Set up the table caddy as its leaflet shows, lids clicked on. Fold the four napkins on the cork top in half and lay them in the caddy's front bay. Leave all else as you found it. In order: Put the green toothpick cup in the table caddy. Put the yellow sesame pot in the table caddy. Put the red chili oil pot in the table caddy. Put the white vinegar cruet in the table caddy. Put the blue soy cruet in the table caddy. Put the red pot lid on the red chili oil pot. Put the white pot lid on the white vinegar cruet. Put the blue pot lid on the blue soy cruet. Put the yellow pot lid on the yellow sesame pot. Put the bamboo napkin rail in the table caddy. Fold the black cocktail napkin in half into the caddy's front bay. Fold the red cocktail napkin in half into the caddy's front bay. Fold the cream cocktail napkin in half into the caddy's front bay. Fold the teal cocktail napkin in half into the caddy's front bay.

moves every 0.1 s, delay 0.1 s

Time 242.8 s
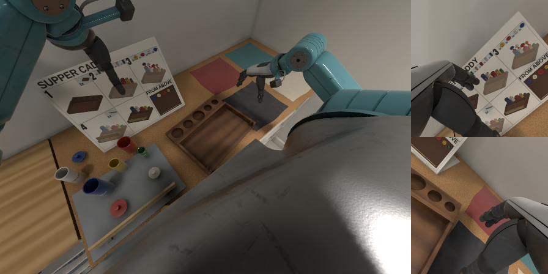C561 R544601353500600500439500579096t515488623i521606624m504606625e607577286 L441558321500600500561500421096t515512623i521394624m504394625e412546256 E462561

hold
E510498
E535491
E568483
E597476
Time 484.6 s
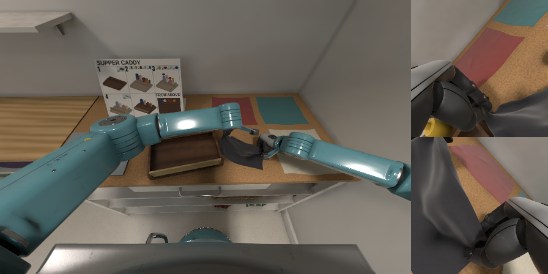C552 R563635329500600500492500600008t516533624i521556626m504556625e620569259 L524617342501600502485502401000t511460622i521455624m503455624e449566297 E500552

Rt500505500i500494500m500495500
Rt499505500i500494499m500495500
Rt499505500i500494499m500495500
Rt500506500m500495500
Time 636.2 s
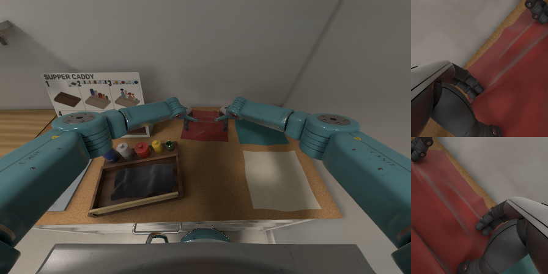C552 R525637376499600501487498599059t515510625i521583626m504584625e571565296 L477637376500600502485502401059t515491624i521417626m504416625e428564298 E500552

Rt501509499i500494499m500496499 Lt501503500
Rt501515498i500490499m500495499
Rt500498500i500502500m500501500
R500503500 L500503500t500497500i500503500m500502500
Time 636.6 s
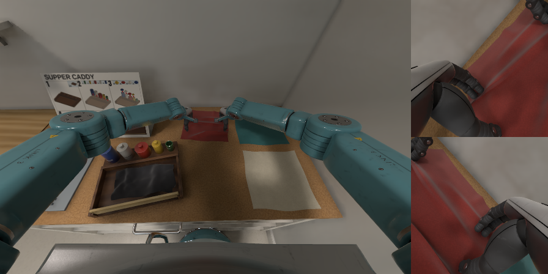C552 R525637375499600501487499599048t515515624i521576625m504580625e571566296 L477637375500600502485502401058t515490625i521417626m504416625e428564298 E500552

Rt500493500 Lt500493500i500505500m500503500
Lt500494500
Rt501493500m500501500 Lm500502500
Rt501493500 Lt501496500m500502500
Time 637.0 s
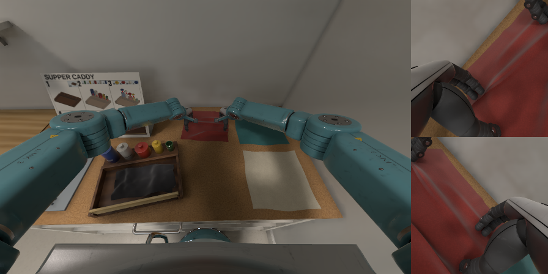C552 R525637375499600501487499599055t515513624i521583626m504583625e571566296 L477637375500600501485501401053t515489625i521421626m504419626e428564298 E500552

hold
R500501499t501487500i500506500m500506500 L499501501t501499500i500497500m500499500
R500499499t501480499i500511500m500511500 L499498501500500500500t500506500i500490500m500491500
R500495500t501477498i500512500m500512500 L499495501t500513500i500484500m500485500
R500490500500500500500 L500491500t500514500i500485500m500485500
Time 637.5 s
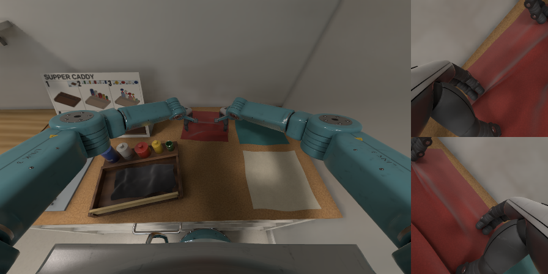C552 R525637374499600501487499599072t516502624i521589626m504589625e572565296 L477637375500600501485501401056t515489625i521418626m504418626e428564298 E500552

R501490499t499500500m500504500 L500490500
R501494499499500499500t499508501 L500493500
R500497500i500501500 L500497500499500500500
Rt500504501
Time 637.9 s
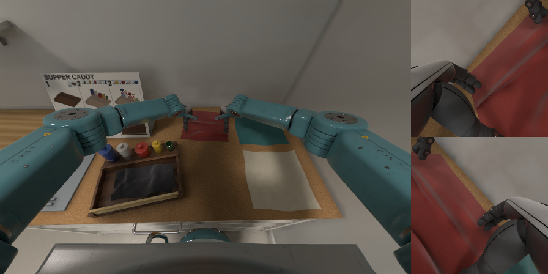C552 R525634374500600501487499599089t515492624i521596626m504597625e573564296 L477634375500600501485501401085t515503625i521403626m504403626e426562298 E500552

hold
hold
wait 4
R499501500
hold
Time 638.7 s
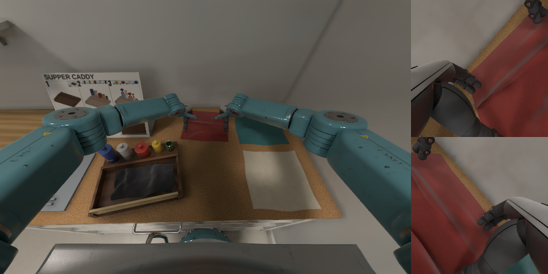C552 R525633374500600500487500599086t515496625i521597626m504597625e573564297 L477633375500600501485501401085t515503625i521403626m504403626e426562298 E500552

hold
hold
R500499498t500503500i500497500m500496500 L500499499501500500500t500497500i500502500m500503500
R500497496501500501500t500509500i500492500m500495500 L500498498t500492500i500508500m500509500
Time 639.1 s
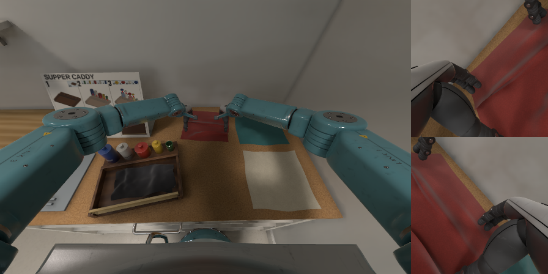C552 R524633374500600500487500599085t515497625i521597626m504597625e573564297 L477633375500600501485501401085t515503625i521403626m504403626e426562298 E500552

R500495495502500501500t500509500i500491500m500495500 L500496496501500500500t500497500i500501500m500501500
R499494493503500500500t500503500i500497500m500495500 L501494494502500500500t500485501i500508501m500504500
R498492490503500500500i500501500m500499500e512495499 L500493493503500500500t500499500i500502500m500503500
R498492487503500501500t500506500i500496500m500497500e514495498 L499493491503500499500t500499499i500501499
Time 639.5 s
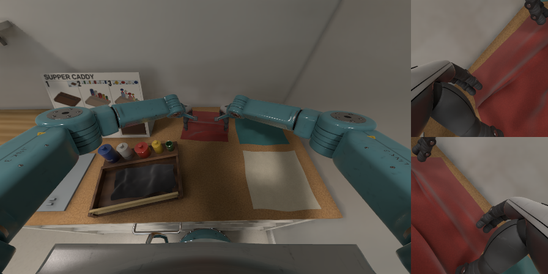C552 R524631372500600504487496599071t516504625i521589626m504590625e576563296 L477631373500600503485503401069t515493625i521410626m504408626e424561298 E500552

R498495485504500501500t500501500i500499500 L500495488505500499500t500502499i500499499m500503500
R497499482505500501500t500505500i500498500m500497500 L500498486506500499500i500502499
R497503482506500500500t500515499i500491500m500493500 L500504486506500499500t500491500i500507500m500504499
R497506484506500501500t500502500i500499500m500499500 L499508488506500499500t501479499i500514500m500508499
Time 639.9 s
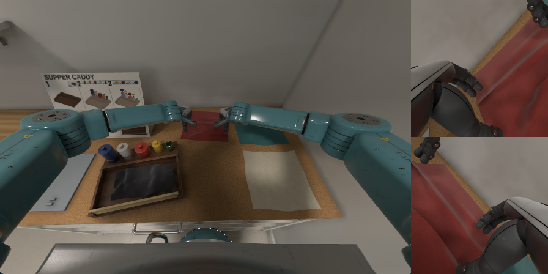C552 R523630365499599512487488598060t516511625i521586626m504586625e584564293 L477630367502599512485512402065t515492625i521413625m504413625e416563295 E500552

R497511488504500501500t500496500i500502500 L499511493t500501500i500500501m500499500
R499512493 L500512497i500496500m500497500e501504499
R499512497 L500511499
R500510499 L500508500
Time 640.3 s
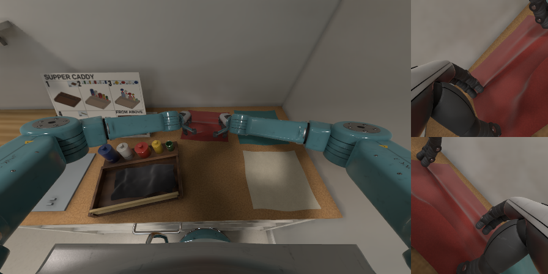C552 R522634361498599516487484598064t515508625i521587626m504587625e585567291 L476634365502599515485515402062t515490625i521414626m504413625e415565294 E500552

R500507499 L500505500
R500504500 L500504500
Lt500501500
Rt500499499
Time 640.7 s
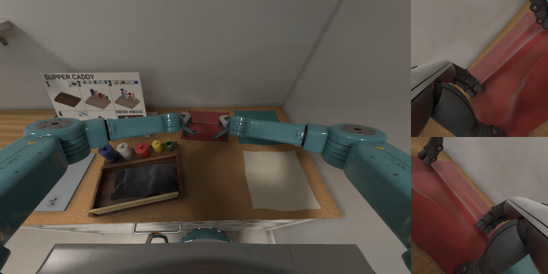C552 R522636361498599515487485598065t515507625i521587626m504587625e584569291 L476636366502599515485515402065t515493624i521413625m504413625e416566294 E500552

hold
R500503500t500498500
Rt500498500 Lt500502500
hold
R501503499 L500502499
R501503498 L501502497
R502503497 L501502496
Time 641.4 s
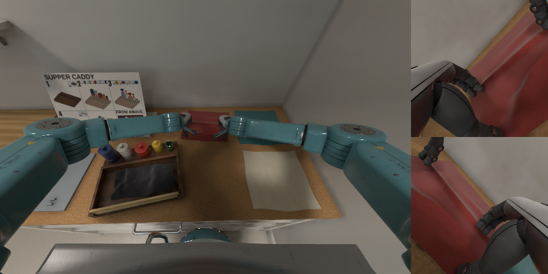C552 R522636361498599515487485598065t515507624i521587626m504587625e584569291 L476636365502599515485515402065t515493624i521413625m504413625e416566294 E500552

R502503495t501497500 L501502494
R502502493 L501502493t501503500
R502502492t500494500e504499499 L502502492
R502502492 L502502492t501504500
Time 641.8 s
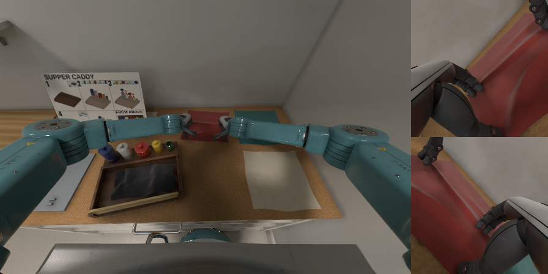C552 R522636359498599515487484598063t515509624i521587626m504587625e586569290 L477636363502599515485515402064t514492624i521413625m504413625e415566294 E500552

R503502492t500493500 L502502491t502505500
R503503492 L502502491
R503503492t499493500 L502502491
R503503491 L502502491t502505499
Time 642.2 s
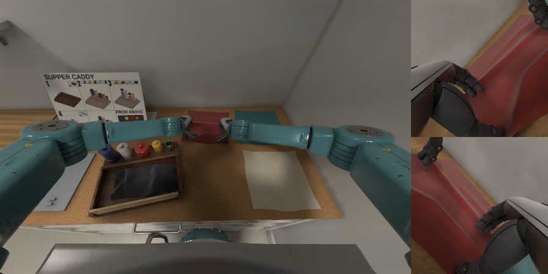C552 R523636356498599516487484598064t516508624i521587626m504587625e588569290 L478636360502599515485515402065t515492625i521413625m504413625e413567293 E500552

R503503491 L502502491t502506499
R503503491 L502502490
R503503491t499494500 L502502491
R502503492t499494500 L502502492t501504500
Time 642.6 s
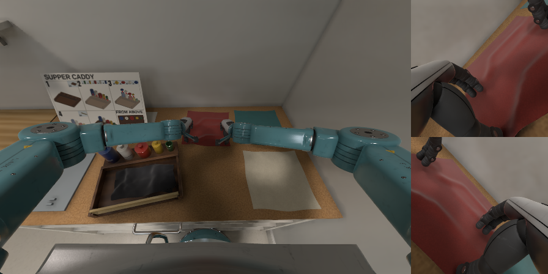C552 R524636353498599516487484598066t515507624i521587626m504587625e590569289 L478636357502599515485515402067t515494624i521413625m504413625e413568292 E500552

R502503493 L502502493
R502503494 L501502494
R502503495 L501502495
hold
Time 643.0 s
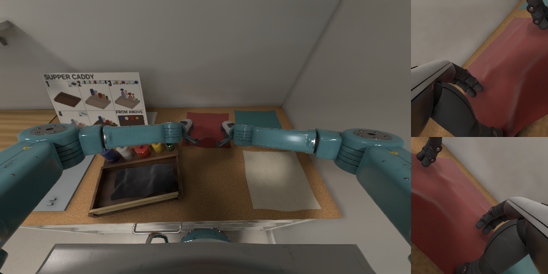C552 R524636351498599516487484598066t515506625i521587626m504587625e591569288 L479636354502599515485516402067t515494624i521413625m504413625e412568292 E500552

R502503497 L500502497t501503501
L500502498
hold
Lt501504500
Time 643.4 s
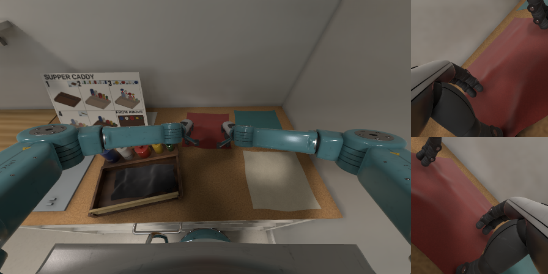C552 R525636350498599516487484598067t515506625i521587626m504587625e592569287 L479636354502599515485515402066t515493625i521413625m504413625e412568292 E500552

Rt499495499
hold
Lt501504499
R500501499 L500501499
R500498499 L500498499e499496501
R500494500t499496500 L500494500e499494502
R501490502t500501500 L500490502t500501500e498493502
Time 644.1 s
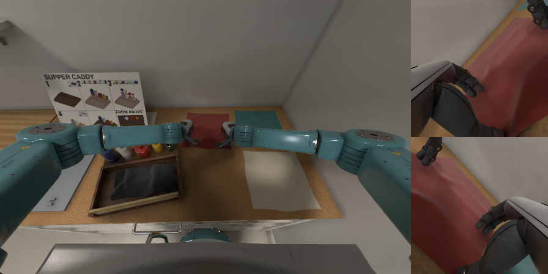C552 R525635350498599515487485598070t515502624i521587626m504587625e592569287 L479635353502599515485515402069t516496624i521413625m504413625e412568292 E500552

R500490507499500500500t500504500 L500490506499500500500t499498500
R500492512497501499500t501505500 L499491512497501500500t499497500
R500495517496502499500 L499495517496502501500
R500498520495502500500e487491510 L499498519495502501500
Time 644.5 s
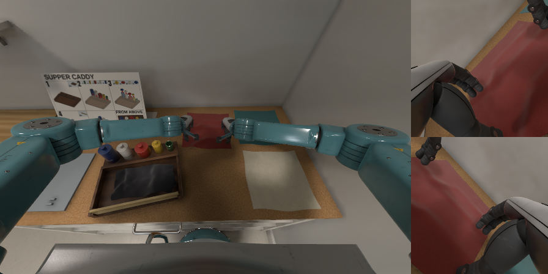C552 R525631353499599513488487598067t515505624i521587626m504587625e591567289 L479631357502599512484513402067t515495624i521413625m504413625e412565293 E500552

R500500522495502500500 L499500521495502501500
R499500522495501499500 L499501521495502501500
R499502521495501499500 L499502521495501501500
R500504520496501500500 L500504519496501501500
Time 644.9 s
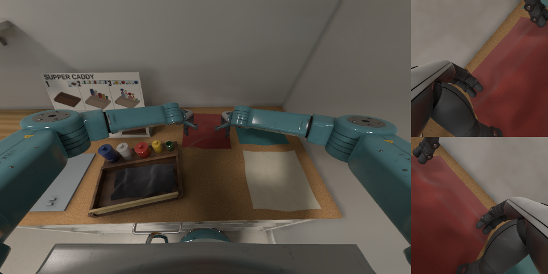C552 R525631362500600505490495599066t515506624i521587626m504587625e585564293 L479632365501600505481505402067t515494624i521413625m504413625e417562296 E500552

R500508515497501500500 L500507515497501500500
R501511511 L500510510
R500512505499500500500 L500512505
R500511502 L500511502
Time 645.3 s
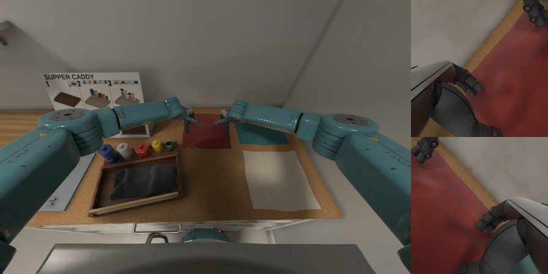C552 R525635368500600501492499600066t515506624i521587626m504587625e578564295 L479635371501600501480501402066t515494624i521413625m504413625e424562298 E500552

R500507501 L500507501
R500504500 L500505500
R500503499
hold
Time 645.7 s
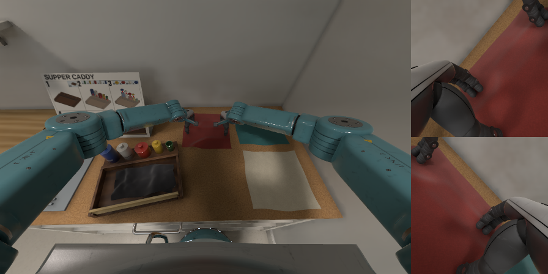C552 R525637368500600501491499600066t515506624i521587626m504587625e577566295 L479637371500600501480501402067t515494624i521413625m504413625e426564298 E500552

hold
R500503500t500507500i500496499m500495500 Lt500493501i500505500m500506501
Rt500512500i500491499m500489500 Lt500487500i500511500m500511500
Rt500513501i500489500m500488501 L500502501i500512500m500512500
R501503500t500512500i500488500m500488500 Lt500489500i500512500m500512500
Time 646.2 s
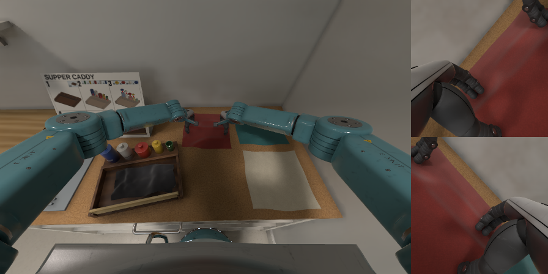C552 R525637369500600501491499600052t515513624i521579625m504580625e577566295 L479637371500600501480501402052t515488624i521422626m504421625e426564298 E500552

Rt500511500i500488500m500488500 Lt501489500i500505500m500511500
R501504501t500510500i500495500m500494500 L499503501t501489500i500506500m500505500
Rt500498500i500496500m500494500 Lt501492500i500502500
Rt501507499i500496499m500497499 L499503502t501486498i500511498m500504499
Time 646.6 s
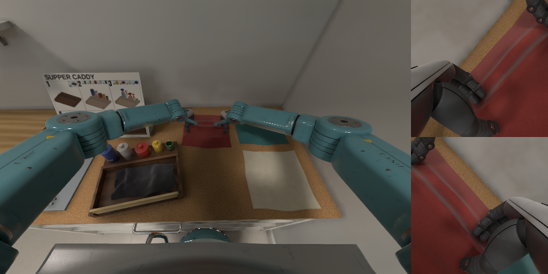C552 R525637369500600500491500600039t515517625i521570625m504572626e576566295 L479637372500600501480501402039t515484625i521429626m504430625e426564298 E500552

Rt502522495i500486497m500491498 Lt502472493i499519495m500510497
R501504501t503536489i500479493m500488496 L500503502t504462487i499524491m500514495
Rt503538488i499480493m501488496 Lt503474491i499517494m500511497
R500502501t502520493i499489496m501491498 L500500501t499515505i501486504m500493503
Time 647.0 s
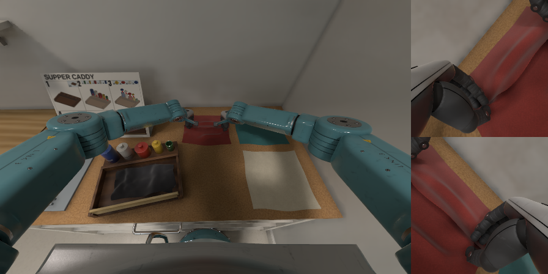C552 R525638369500600500491500600004t517539620i521554621m504562623e576566295 L479638372500600501480501402002t516460620i520446621m504441622e426565297 E500552

Rt500506499i500494499m500497500 Lt498518506i501483505
Rt500500501i500496500m500500502 Lt498520505i502482504
Rt500496502i500498501 Lt499511502i501492502
Rt500495502i500499501
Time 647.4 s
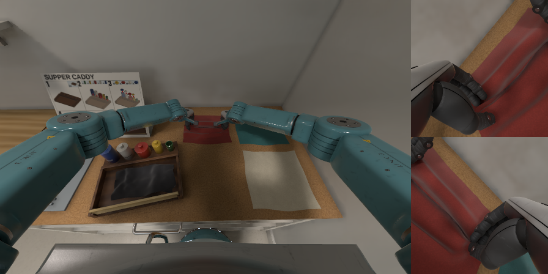C552 R525638369499600501491499600001t516540621i520554623m505557623e576566295 L479637372501600501480501402028t515473625i521430626m504432625e426564298 E500552

R500500500m500499501 L500500500t500506500i500499500
Li500499500
Lt500503500i500500499
R500501500i500499500m500499500 Lt500499500i500501500
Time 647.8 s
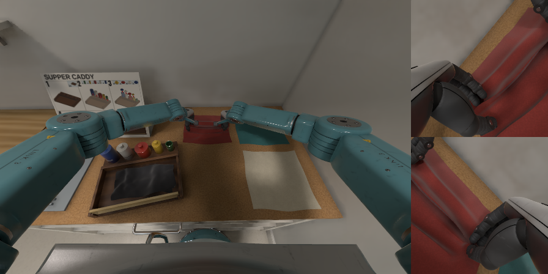C552 R525637369500600500491500600004t516536622i521553624m505556624e576566295 L479637372500600501480501402032t515478625i521430626m504432625e426564298 E500552

Lt500497500i500502500
Rt500499501i500500501 Lt500496500
Rt499498501i500501501m500500501 Lt500496500
R500497500t499497501i500502501 L500497500t500496500i500501500
R500492500501500500500 L500492500
R500488500 L500489501501499500500t500499500
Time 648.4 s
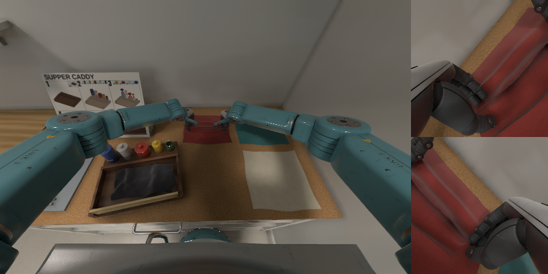C552 R525637369500600500491500600006t516534623i521554625m505557625e576566295 L479637372500600501480501402028t515474625i521432626m504432625e426564298 E500552

R500488500501499500500t500497501i500509500m500507500 L500488500t500501500
R500492500t500493501i500513500m500511500 L500492500
hold
hold
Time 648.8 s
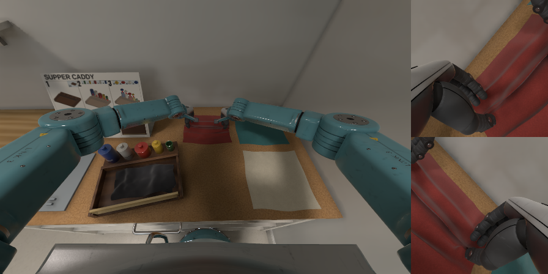C552 R525633369500600502491498600017t515530624i521562625m505562625e578564295 L479632372500600502481502402027t515474625i521432626m504432625e424562298 E500552

R500500500
hold
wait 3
R500500501
hold
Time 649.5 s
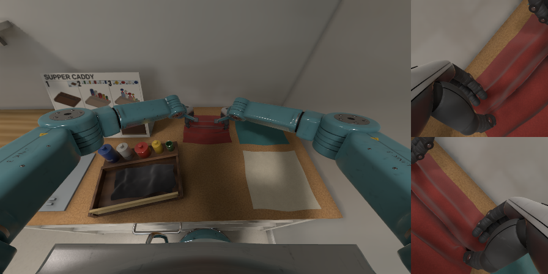C552 R525633369500600502490498600027t515526624i521568625m505567625e578564295 L479632372500600502481502402027t515474625i521432626m504432625e424562298 E500552

R500500500
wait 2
Rt500495500i500505500m500505500 L500499499t500504500i500497500m500497500
R500499499t500490500i500510500m500511500 L500499499501499500500t500509500i500491500m500491500
R500498499501500500500t500485500i500515500m500515500 L500498498t500514500i500486500m500486500
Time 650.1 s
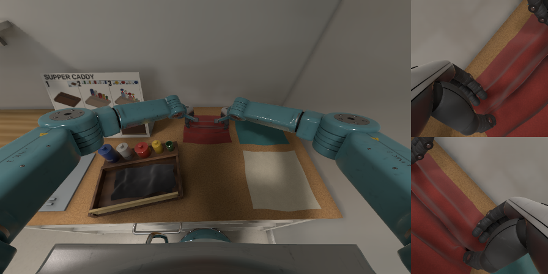C552 R525633369500600502490498600028t515525624i521569625m505568625e578564295 L479632372500600502481502402029t515475625i521431626m504431625e424562298 E500552

R499497499t500482500i500517500m500517500 L500498497501499499500t500517500i500483500m500483500
R499497498502499500500t500482500i500517500m500517500 L499496496502499499500t500518500i500482500m500482500
R499496497t500486500i500513500m500513500 L499496495t500515500i500486500m500486500
R500496496502499500500 L500495494502499500500
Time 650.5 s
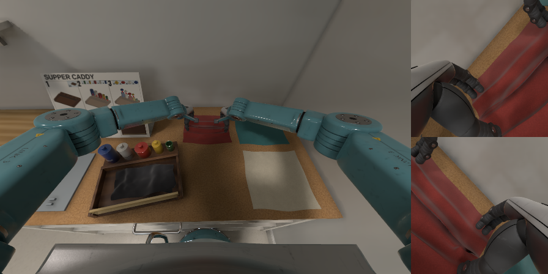C552 R525631369500600504490496599068t515506625i521588625m504588625e579564295 L479631371501600504483504402066t515493625i522412626m504412626e422562297 E500552

R500495497502499501500 L500495494503499500500
R499496496502499501500 L500497494
R498497496502499500500 L500498494502499500500
R499499495503499500500 L499499493502499500500
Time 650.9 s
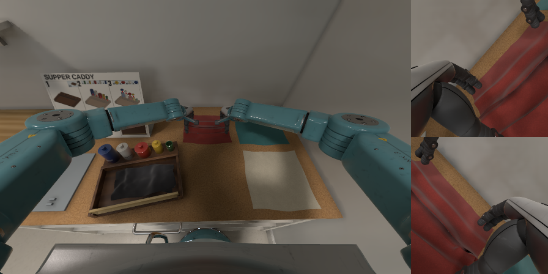C552 R524629367499600507488493599083t515498625i521596625m504595625e582563294 L479629368501600507484507402083t515502625i522404626m504404626e419562297 E500552

R499500494 L500500492502499499500
R499502494502500500500 L500501493502500499500
R499503494503500501500 L500503493502500500500
R500504494 L500504493502500500500
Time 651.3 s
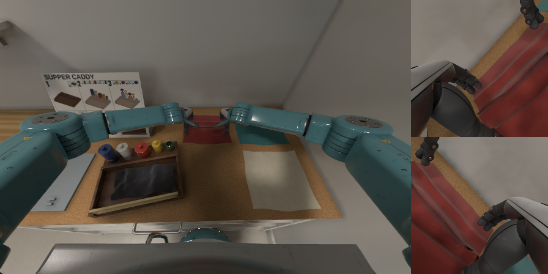C552 R524629365499599510488490599083t515498625i521596625m504595625e584564293 L479629365502599511485511402083t515502625i522404626m504404626e416563295 E500552

R501505494502500500500 L501505493502500500500
R500506495502500500500 L500506495502500500500
R499507497 L500507496e499502499
R500507498 L500508497e500501500
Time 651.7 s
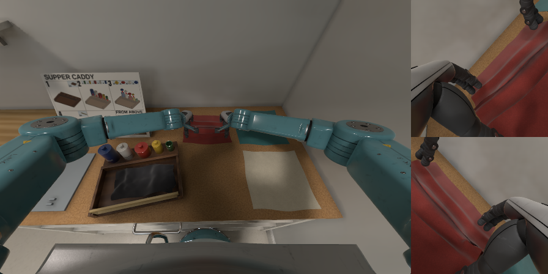C552 R524631363498599514488486598083t515498625i521596625m504595625e586567291 L479631363502599514485514402083t515502625i522404626m504404626e415565294 E500552

R500508499e498500500 L500507499
R500507500 L500507500
R499505500 L500506500
R500506499 L500506499
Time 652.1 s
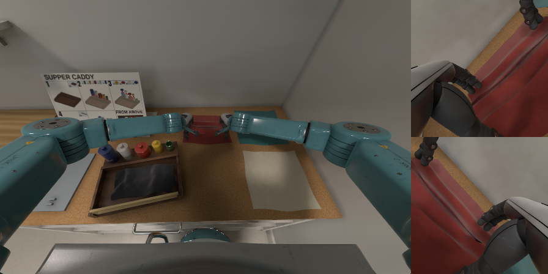C552 R524635363498599514488486598083t515498625i521596625m504595625e585568291 L479635362502599514485514402083t515502625i522404626m504404626e416566294 E500552

R500504500 L500504500
R500502500 L501503500
R500503500
hold
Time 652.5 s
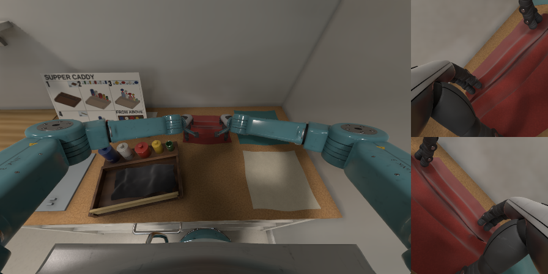C552 R524636363498599514488486598083t515498625i521596625m504595625e585568291 L479636362502599514485514402083t514503625i522404626m504404626e416567294 E500552

Lt501500499
hold
Rt501500500 Lt502499499
Lt502499500
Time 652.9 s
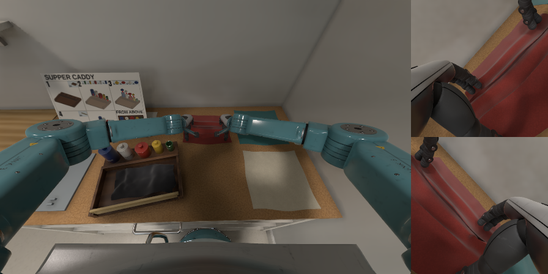C552 R524636363498599513487487598083t514498624i521596625m504595625e584568291 L479636362502599513485514402083t514503624i522404626m504404626e416567294 E500552

hold
L500502500
R501502499 Lt502499501
R501502497 L500502498
R501503495t502500500 L501502496t503499501
R502503493 L501502494
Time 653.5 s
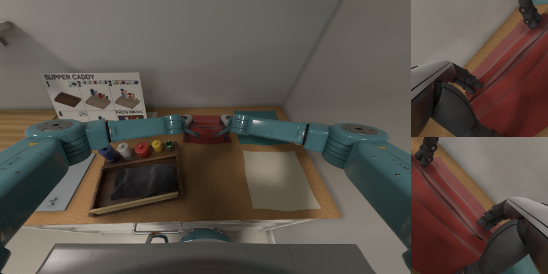C552 R524636362498599513487486598081t515499625i521596625m504595625e585568291 L479636362502599513485514402082t514501624i522404626m504404626e416567294 E500552

R502503491t501497499 L502502493
R502503490t501495499 L503502492
R502503489t501493499 L502503491t503504500
R503503488t500492499 L502503490
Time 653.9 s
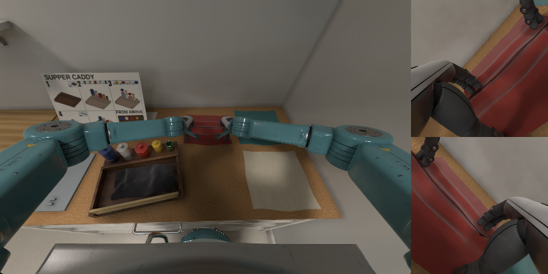C552 R524636359498599514488486598079t516502625i521596625m504595625e587569290 L479636359502599514485514402080t515499625i522404626m504404626e415567293 E500552

R503503488t500492499 L502503490t503506499
R503503488 L502503490
R503503488t499492499 L502503490t503507498
R502503488 L502503490t502507499
